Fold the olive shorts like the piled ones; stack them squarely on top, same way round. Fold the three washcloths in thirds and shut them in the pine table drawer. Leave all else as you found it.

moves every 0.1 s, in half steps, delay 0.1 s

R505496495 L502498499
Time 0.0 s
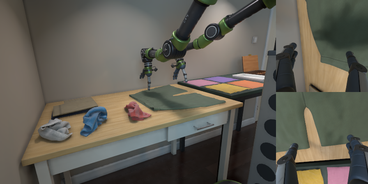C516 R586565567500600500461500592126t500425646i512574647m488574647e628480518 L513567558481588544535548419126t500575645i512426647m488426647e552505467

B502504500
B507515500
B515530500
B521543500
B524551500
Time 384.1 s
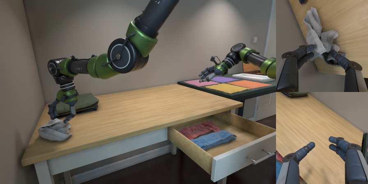C516 R598549486435555553539464585036t500473645i512526647m488526646e650528386 L408576415452588504587548492041t500530646i512472646m488472646e495506374

hold
hold
hold
hold
L498500499500500494500t500499499
L496502501499500489500t500494498i500504499m500503499
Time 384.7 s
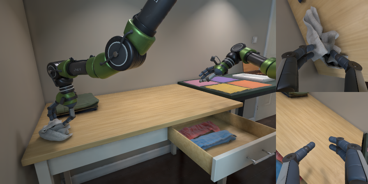C516 R598549485435555553539464585036t500473645i512526647m488526646e650528386 L407577415452588504587548492041t500530646i512472646m488472646e494505375

L494504500499500487500t500496500i500503500m500503500
L494504500499500489500t500496500i500504500m500504500
L494504498t500497501i500504501m500504501
L496502499500500500500t500496500i500504500m500504500
L500500500503500505500t500496500i500505500m500504500
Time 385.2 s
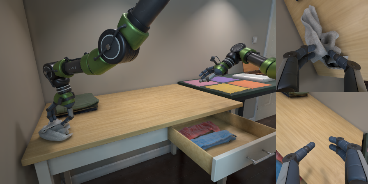C516 R598549486435555553539464585036t500473645i512526647m488526646e650528386 L406579416458591503590542492031t500524645i512476647m488476647e488499377

L500500500501500511500t500495500i500505500m500505500
L502500501502500515500t500496500i500505500
L502500499501500519500t500496500i500505500m500504500
L504498499502500521500t500495500i500505500m500505500
L505498497502500523500i500505500m500505500
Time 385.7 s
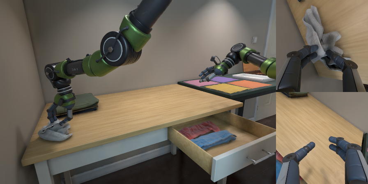C516 R598549485435555553539464585036t500473645i512526647m488526646e650528386 L405579416451587504587549492019t500518645i512483647m488482646e493504375

L507498498503500526500t500496500i500505500m500505500
L505498497503500526500t500495500i500505500m500505500
L506498500502500523500i500505500m500505500
L506496500502500521500t500495500i500505500m500505500
L506496500501500517500t500495500i500505500m500505500
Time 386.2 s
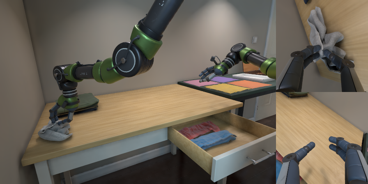C516 R598549485435555553539464585036t500473645i512526647m488526646e650528386 L405579416438578505578562493005t500512645i512490647m488489647e502511372

L507498498501500513500t500495500i500505500m500505500
Lt500495500i500506500m500506500
L503498497501500504500t500494499i500507499m500507499
Lt500498499i500508499m500508499
Lt500495498i500506498m500505498
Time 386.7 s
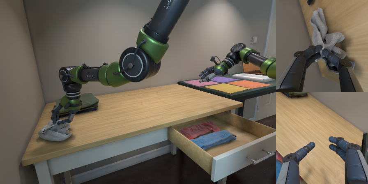C516 R598549486435555553539464585036t500473645i512526647m488526646e650528386 L406579416433574506573568494000t500510647i512492649m488492648e505514371

Lt500484492i500514493m500513494
Lt500473485i500521488m500520489
Lt500469481i500525485m500524486
Li500525486m500523487
Lm500522488
Lt500471483
L502498501
L502500499499500498500t500479488i500518490m500514492
L504504499499500496500t500491496i500507496m500505497
L502504499500500500500t500509500i500490499m500489500
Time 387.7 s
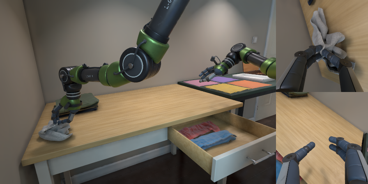C516 R598549486435555553539464585036t500473645i512526647m488526646e650528386 L406579416433574506574567494000t500508645i512492648m488494647e505513371

L502504501500500506500t500503500i500498498m500496500
L500500500501500513500t500512500i500489499m500488500
L500498500501500517500t500504500i500496500m500496500
L500494500503500519500t500511500i500489500m500489500
L501494498503500519500
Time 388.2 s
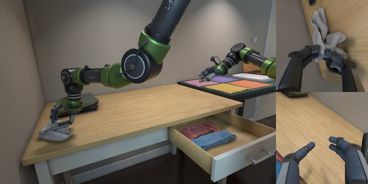C516 R598549486435555553539464585036t500473645i512526647m488526646e650528386 L406580416428569506569572494017t500518645i512484647m488483647e507515370

L498492499
L494492498
L490490499
L485490500499500502500
L483490501
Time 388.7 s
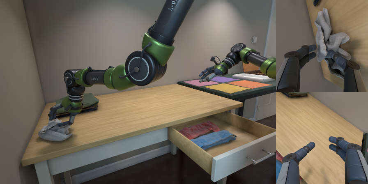C516 R598549486435555553539464585036t500473645i512526647m488526646e650528386 L404578416424565507564576495030t500524645i512477646m488477647e509516369

L484494500
L485494500
L487494501
L492492500
L496492499
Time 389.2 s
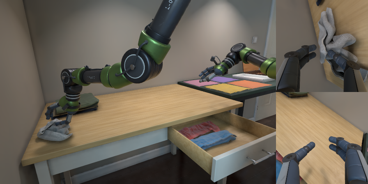C516 R598549486435555553539464585036t500473645i512526647m488526646e650528386 L401577416424564506564576494030t500524645i512477646m488477647e506514371

hold
hold
L501496498
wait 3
L511496499
L519496497
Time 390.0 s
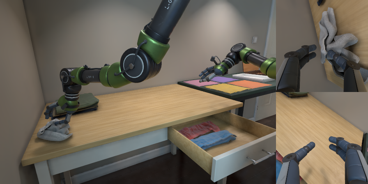C516 R598549486435555553539464585036t500473645i512526647m488526646e650528386 L400577416424565506564576494030t500524645i512477646m488477647e506514371

L528496497
L530494496
L530490496
L530488496
L530488498
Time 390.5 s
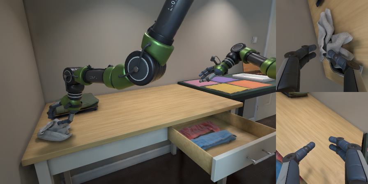C516 R598549486435555553539464585036t500473645i512526647m488526646e650528386 L405576416424565506564576494030t500524645i512477646m488477647e510517369

L526486497
L519490497
hold
hold
hold
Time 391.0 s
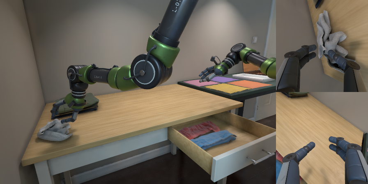C516 R598549486435555553539464585036t500473645i512526647m488526646e650528386 L409574415424564507564576494030t500524645i512477646m488477647e513519368

hold
L507492498500498494500t500498500i500501500m500502500
L513488497499494489500t500494498i500504499m500505499
L515484498500480485500t500498500i500502500m500502500
L517484499500468484500t500494498i500505499m500505499
L517486499501456482500t500501501i500500501m500499500
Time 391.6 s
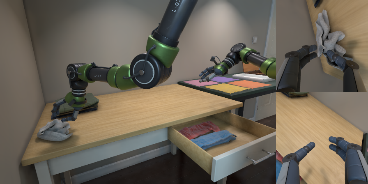C516 R598549486435555553539464585036t500473645i512526647m488526646e650528386 L410573415427568502568573498024t500521645i512480646m488480646e512518369

L518488497503452482500
L516490494502450484500t500503501
L514490494502450484500i500499500
L514492494504450485500
L515492492506450485500
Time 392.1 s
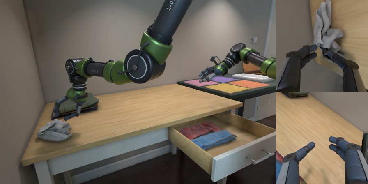C516 R598549486435555553539464585036t500473645i512526647m488526646e650528386 L413571414438576482573565522025t500522645i512479647m488479646e507514373

L515494492508450486500
L513494489508450486500
L513496489508450486500
L513496489510450486500
L513498489510450486500
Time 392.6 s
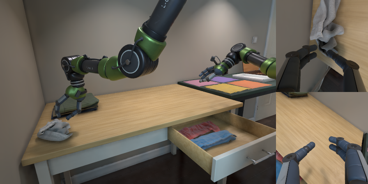C516 R598549486435555553539464585036t500473645i512526647m488526646e650528386 L416571412454583467567556548026t500522645i512479647m488479646e502510375

L511498489511450489500
L512498487511450489500
L513500485513450489500
L511500484513450491500
L510500486515450492500
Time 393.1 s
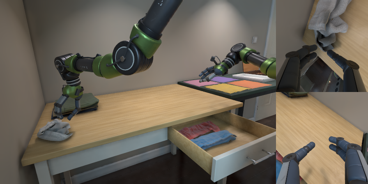C516 R598549486435555553539464585036t500473645i512526647m488526646e650528386 L418571410474589462551546573026t500522645i512479647m488479646e499509374

L510500486514450494500
L511502484516450494500
L511502484516450496500
L509504484516450496500
L509504484515450498500
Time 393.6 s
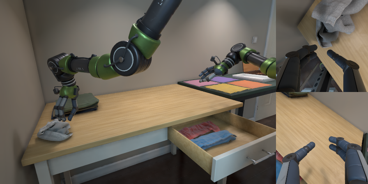C516 R598549486435555553539464585036t500473645i512526647m488526646e650528386 L420572407490593465525537590026t500522645i512479647m488479646e499510371

L509506484515450498500
L509506484515450500500
L509506484515450500500
L508506486516450502500
L508506486516450502500
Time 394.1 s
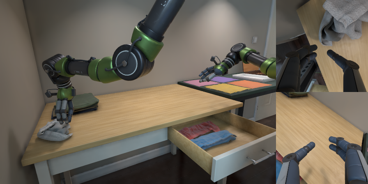C516 R598549486435555553539464585036t500473645i512526647m488526646e650528386 L422574404502596473494527596026t500522645i512479647m488479646e501513367

L508506486515450504500
L508506486515450504500
L506506487513450506500
L504506487513448506500
L503508488512450508500
